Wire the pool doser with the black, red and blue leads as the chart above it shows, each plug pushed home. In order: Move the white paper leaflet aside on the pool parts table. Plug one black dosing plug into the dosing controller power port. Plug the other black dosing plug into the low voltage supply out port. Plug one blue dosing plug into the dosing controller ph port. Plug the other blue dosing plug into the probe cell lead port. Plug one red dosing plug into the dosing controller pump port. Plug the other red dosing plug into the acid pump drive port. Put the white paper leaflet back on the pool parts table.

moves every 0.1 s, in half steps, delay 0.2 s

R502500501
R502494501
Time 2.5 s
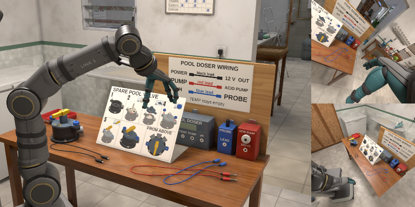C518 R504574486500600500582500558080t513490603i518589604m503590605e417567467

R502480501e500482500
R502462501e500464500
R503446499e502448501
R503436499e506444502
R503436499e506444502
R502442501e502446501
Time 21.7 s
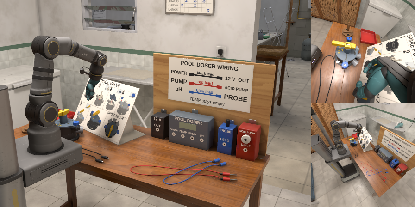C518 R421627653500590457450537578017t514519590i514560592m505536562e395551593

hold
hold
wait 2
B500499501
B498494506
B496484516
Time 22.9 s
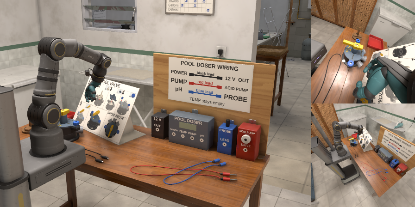C518 R422627647503591458439535571017t514519590i514560592m505536562e403552584

B486435563
B486433565
B486433566
B487436564
B487440560
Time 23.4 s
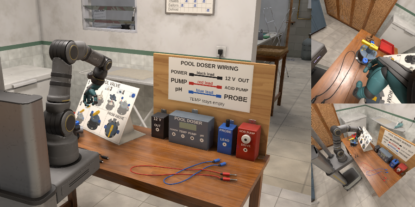C518 R426627630512591460425535556017t514519590i514560592m505536562e423552564

B488445554
B489452546
B491461538
B493471528
B496482518
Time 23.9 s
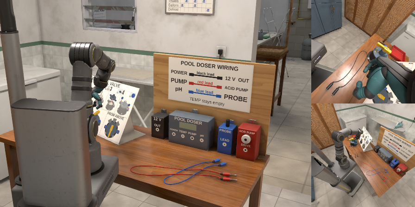C518 R433627617520591463415535539017t514519590i514560592m505536562e441552552

hold
hold
hold
hold
hold
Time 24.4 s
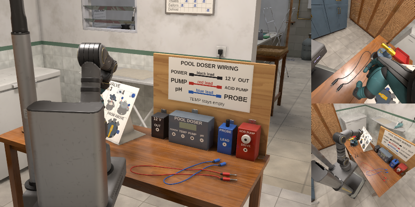C518 R435627614522591464413535536017t514519590i514560592m505536562e445552551

hold
R500502500500498500500i500499500
R502516494497484503500t500502500
R503534488493468506500t500505499i501495498m500500499
R503550482488452508500t500502500i500498500m499500500
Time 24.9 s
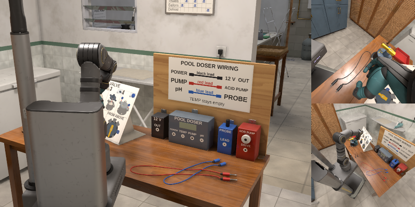C518 R435628614522591464413535534016t514519590i514560592m505536562e445552551

R502558479486444512500t500502499i501497499m500500499
R504562480486440513500t500508497i501492497m500500498
R506564481486440513500t500501500i500500501m500500501
R508568482486438513500t501505499i501494499m500500499
R510568482484438513500t500497502i499503502m500500501
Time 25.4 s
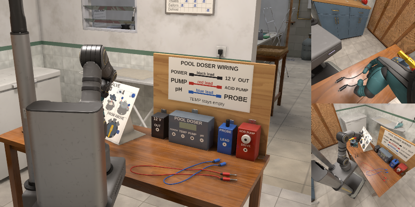C518 R436640610529589466404529495006t514526589i515553589m505536561e445556561

R511570483483438515500m500500501
R511572483483440515500
R511574483483440515500
R514576482481442514500
R513574484481442514500
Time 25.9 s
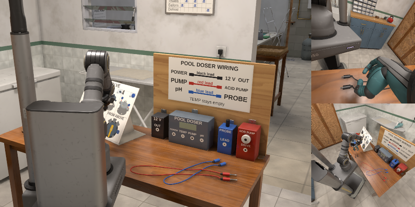C518 R438655607535589469414516451010t514523590i514556591m505536563e446564574

R513572484481446514500
R513564486484452513500
R510554487487460510500
R508536492493474506500
R503518497497486503500
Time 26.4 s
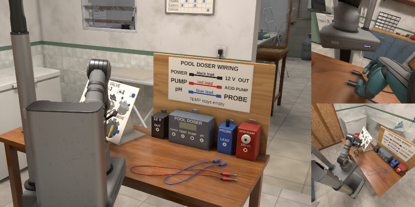C518 R440670603538588472440500420010t514523590i514556591m505536563e445574584

hold
hold
hold
R505512498
R509526495
R510538496500502500500
